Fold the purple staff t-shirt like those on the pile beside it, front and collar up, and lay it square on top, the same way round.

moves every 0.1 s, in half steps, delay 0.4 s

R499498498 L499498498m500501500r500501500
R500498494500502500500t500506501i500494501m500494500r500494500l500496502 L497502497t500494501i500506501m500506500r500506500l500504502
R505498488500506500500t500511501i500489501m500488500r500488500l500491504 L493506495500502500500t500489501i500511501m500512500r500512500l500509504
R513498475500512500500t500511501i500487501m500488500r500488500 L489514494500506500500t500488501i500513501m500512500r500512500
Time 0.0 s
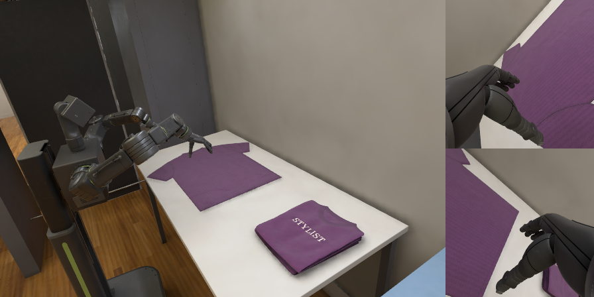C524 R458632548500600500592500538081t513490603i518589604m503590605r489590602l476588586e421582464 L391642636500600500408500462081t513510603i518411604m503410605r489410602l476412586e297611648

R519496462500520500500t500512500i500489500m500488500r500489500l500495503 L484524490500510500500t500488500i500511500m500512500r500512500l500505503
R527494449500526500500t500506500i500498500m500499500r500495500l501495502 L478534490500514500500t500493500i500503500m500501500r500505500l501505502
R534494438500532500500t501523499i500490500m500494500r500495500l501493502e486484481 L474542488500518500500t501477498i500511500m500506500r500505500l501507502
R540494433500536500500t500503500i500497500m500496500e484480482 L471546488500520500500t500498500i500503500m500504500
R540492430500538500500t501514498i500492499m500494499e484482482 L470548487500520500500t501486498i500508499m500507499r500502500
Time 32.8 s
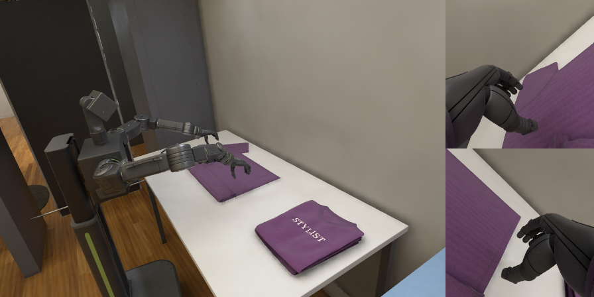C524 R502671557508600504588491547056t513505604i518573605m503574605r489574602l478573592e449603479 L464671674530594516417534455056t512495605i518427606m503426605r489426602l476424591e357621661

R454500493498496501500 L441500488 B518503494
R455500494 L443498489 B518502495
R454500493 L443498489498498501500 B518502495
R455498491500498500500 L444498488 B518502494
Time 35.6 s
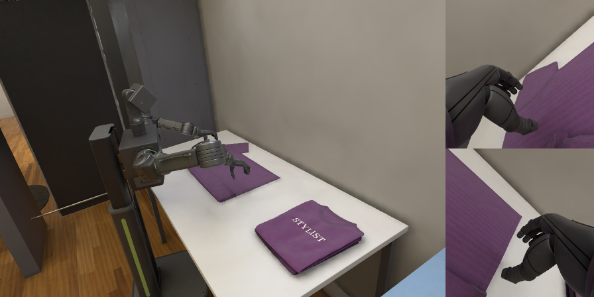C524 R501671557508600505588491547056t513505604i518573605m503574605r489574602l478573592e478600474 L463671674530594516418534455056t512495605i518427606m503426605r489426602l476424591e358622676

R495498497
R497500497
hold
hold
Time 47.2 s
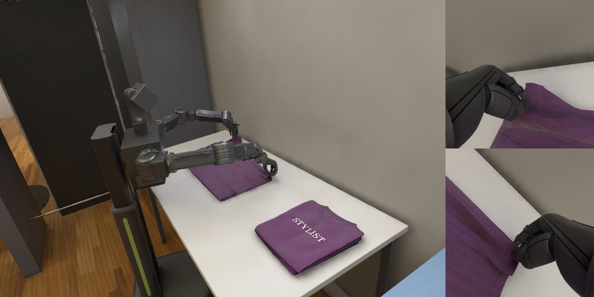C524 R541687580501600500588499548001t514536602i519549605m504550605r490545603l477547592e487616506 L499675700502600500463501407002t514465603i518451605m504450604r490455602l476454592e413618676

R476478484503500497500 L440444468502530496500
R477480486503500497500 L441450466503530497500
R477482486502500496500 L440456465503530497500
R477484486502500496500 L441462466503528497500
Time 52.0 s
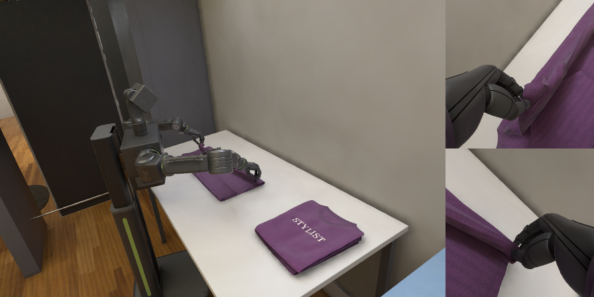C524 R520684568515599508587483547001t514536602i519549605m504550605r490545603l477547592e484614484 L441672669515599501403515483001t516464602i518451605m504452604r490456602l476454592e337627664

R489514494500500497500 L473542484502512499500
R490510495 L479530489502510499500
R495506497 L485520492
R496504495 L490510495500504500500
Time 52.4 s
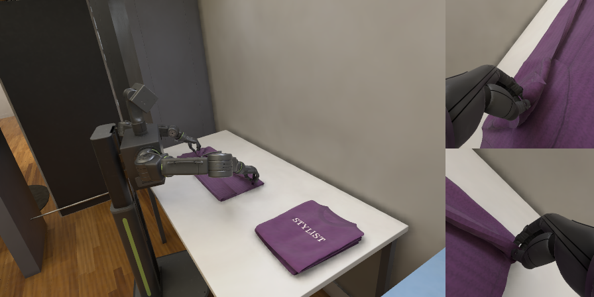C524 R517688566517598510586481547001t514536602i519549605m504550605r490545603l477547592e484617482 L434682665517599500402517495001t517464602i518451605m504452604r490456602l476454592e331627659

hold
hold
hold
hold
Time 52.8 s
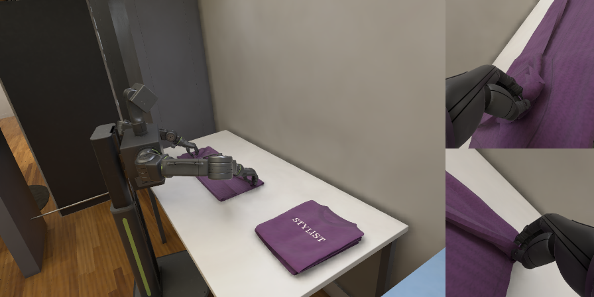C524 R515690565518598510586480547001t514536602i519549605m504550605r490545603l477547592e484619481 L430689664518598500402518501000t517464602i518451605m504452604r490456602l476454592e330625658

hold
hold
R500498500
hold
hold
R499500498
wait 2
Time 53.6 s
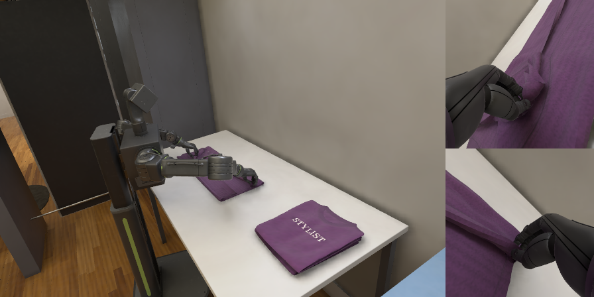C524 R515690565518598509586480547001t514536602i519549605m504550605r490545603l477547592e484619481 L429689663518598500402518502000t517464602i518451605m504452604r490456602l476454592e330624658

hold
L502496499
L503492500
L507488502e503506503
L510488505
L512488505
L514490507
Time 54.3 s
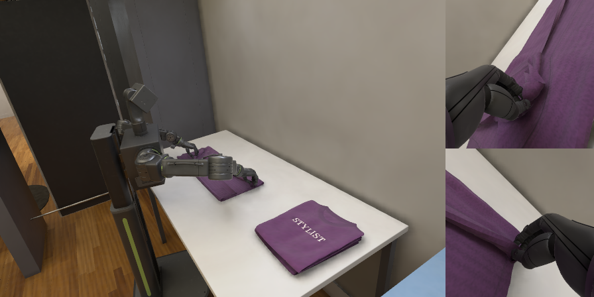C524 R515690565518598509586480547001t514536602i519549605m504550605r490545603l477547592e484619481 L430689663518598500402518502000t517464602i518451605m504452604r490456602l476454592e330624658

L512494505
L512498505
L511504506
L510506505
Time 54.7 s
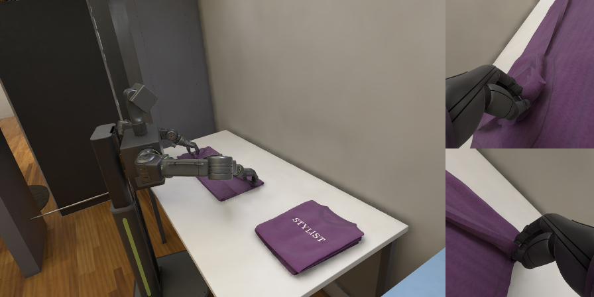C524 R515690565518598509586480547001t514536602i519549605m504550605r490545603l477547592e484619481 L432687665518598500402518502000t517464602i518451605m504452604r490456602l476454592e331625659

L508508503
L506506500
L503504500
hold
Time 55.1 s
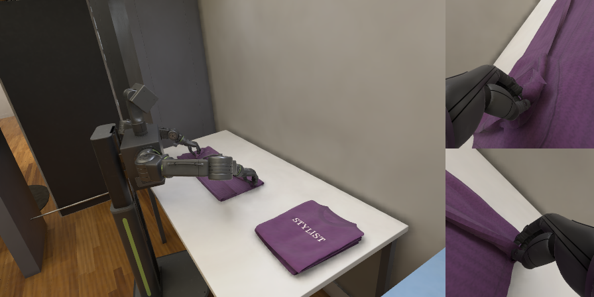C524 R515690565518598510586480547001t514536602i519549605m504550605r490545603l477547592e484619481 L434688666518598499402518502000t517464602i518451605m504452604r490456602l476454592e333625661

hold
hold
L496498495500502500500
L492500494
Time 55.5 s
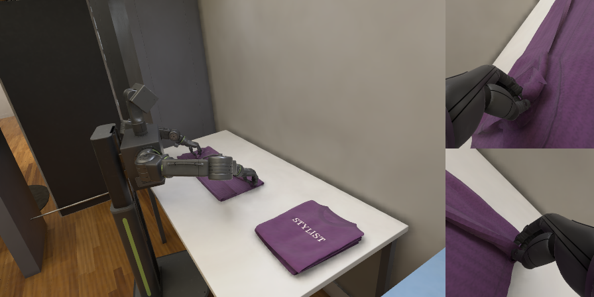C524 R515690565518598509586480547001t514536602i519549605m504550605r490545603l477547592e484619481 L435689666518598500402518502000t517464602i518451605m504452604r490456602l476454592e334626662

L486500491500506500500
L482502489500506500500
L478502487500508500500
L478504487500508500500
L479504489
Rt501514494m500495498 L484502490500506500500t498486494e488502489
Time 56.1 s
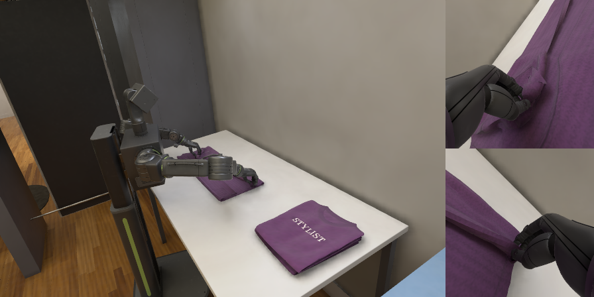C524 R515690565518598509586480547001t514536602i519549605m504550605r490545603l477547592e484619481 L434689666518598499402518503000t517464602i518451605m504452604r490456602l476454592e334625662

Rt500508497i499494498m500497499r500502500l500503500 L489502494501506502500t498492496i499508497m500501499r500497500l500498500e496502495
R499500498t500498500i499499499m500500499r500505500l500505500 L493502495501506504500t497501500i500502499m500499500r500494500l500495500
R497502497t499488502i499506500m500505500r500508499l499509500 L497502497501506507500t496512502i500495500m500493501r500492499l500490500
R497504497500500503500t499490502i500503500m500502500r500506500l500505500 L497502497501506510500t496509502i501497500m500496501r500493500l500494500
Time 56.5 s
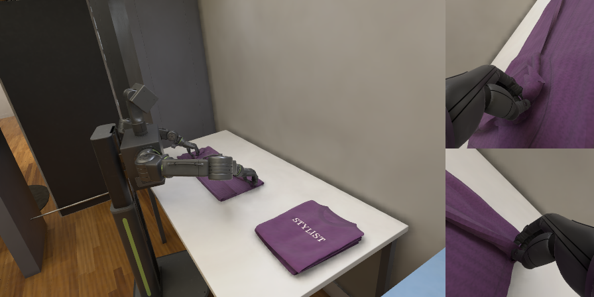C524 R515690565518598509586480547001t514536602i519549605m504550605r490545603l477547592e484619481 L430690664518598498402518508000t517464602i518451605m504452604r490456602l476454592e331623660

R497504497498500507500t499486502i500508501m500506501r500509500l500507500 L497500497502506511500t497514501i500492500m500493501r500491500l500492500
R496502495495500510500t500495501i500503501m500502501r500504500l500503500 L496498495502506511500t499505500i500497500m500498500r500496500l500497500
R492502494495498510500t500494500i500506500m500506500r500506500l500507500 L495498494502506511500t500506500i500494500m500494500r500494500l501493500
R488502492494498508500t500499500i500501500m500502500r500501500l500502500 L493498492502504509500t500501500i500498500m500498500r500497500l501497500
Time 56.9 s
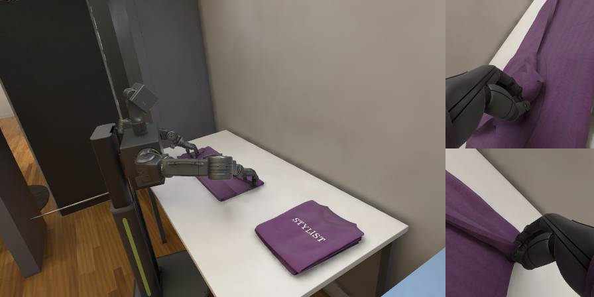C524 R515690565518598509586480547006t513533603i518550604m504552604r490550602l477552592e484619482 L429690663516599498402516511006t515468603i517450605m504450604r490451602l476449592e332623660

R481502487494496511500t500495500i500505500m500505500r500505500l500505500 L491498489502506509500t500505500i500495500m500495500r500494500l500495500
R473500484492494512500t500498500i500501500m500501500r500502500l500502500 L487498485502508511500t500502500i500498500m500498500r500498500l500498500
R469498482492490515500t500495500i500505500m500505500r500505500l500505500 L483498483502510514500t500505500i500495500m500495500r500495500l500495500
R464498481490488516500 L481498482503510516500i500497500r500497500
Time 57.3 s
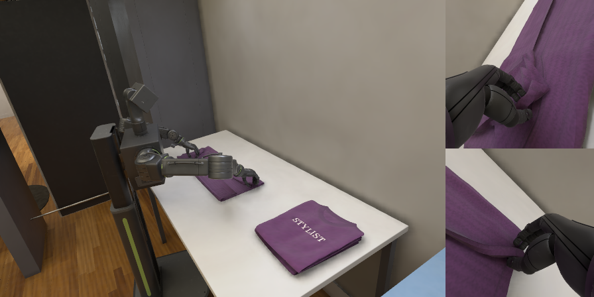C524 R515691565514599508587484547022t512522605i518557605m504557605r490557602l477558592e484618482 L429690663509600499401510514023t513479604i518443605m504444605r490444602l477442592e333622661

R466494479490484516500 L479498482503510516500
R466488479492482515500 L477498483503512516500
R469482482492480512500e492464491 L473494481505514514500
R474478486494480511500 L472490480505514514500
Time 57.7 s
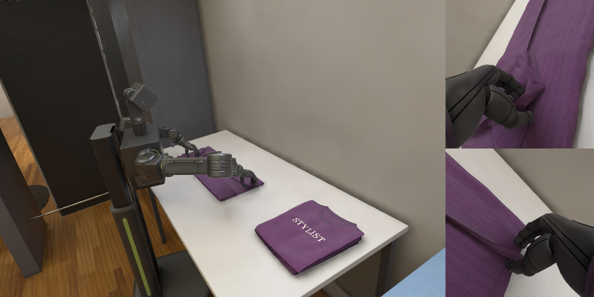C524 R511691563507600504586492550030t512518605i518561605m504560605r489561602l477563592e484616481 L427690661503600500402503518031t512482604i518439605m504439605r489439602l477437592e334621662

R477476489495478507500 L474484483503514513500
R482472492500478503500t500498500i500501500m500501500r500502500l500502500 L480480486502516511500t500502500i500498500m500498500r500498500l500498500
R483468493502476499500i500502500m500502500 L485474492501518507500
R486464496503476497500i500501500m500501500 L490470498500518503500t500502500i500497500m500498500r500497500l500498500
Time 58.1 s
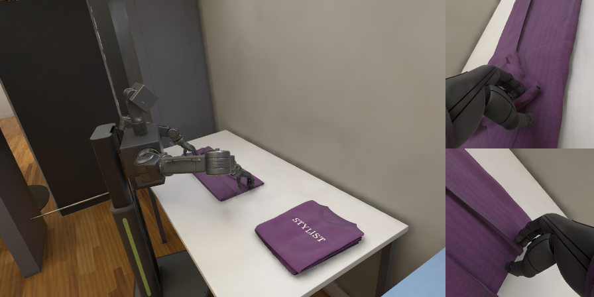C524 R505690560499600499581501558036t512515605i518564605m504564605r489564602l477565592e483612479 L423690659495600502403494524036t512485604i518437605m504436605r489436602l477434592e334619662

R486458499503476497500t500496500i500504500m500504500r500503500l500503500 L493462504499518498500t500503500i500497500m500497500r500497500l500497500
R486454502503476497500t500498500i500502500m500502500r500502500l500502500 L495456510499518496500
R484450503503476497500t500495500i500505500m500505500r500505500l501505500 L498450513499520496500t500505500i500496500m500496500r500496500l500496500
R487448506503476497500t501498500i500502500m500502500r500502500l501502500 L498446515499518496500t500502500i500498500m500498500r500498500l500498500e495508494
